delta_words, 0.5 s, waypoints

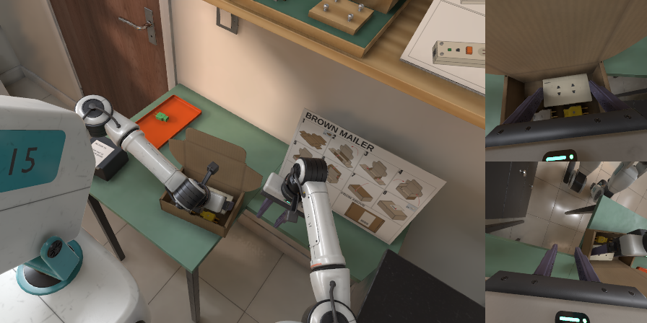R 149 819 444, -19 98 8, -90 -21 39, 44. L -13 917 560, 21 85 49, 92 0 -39, 116. Base. Camera 955, 7 79 61, 100 -9 0

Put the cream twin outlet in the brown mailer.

R away 1 L down 6 away 1 tipaway 0 open 12 B500500500
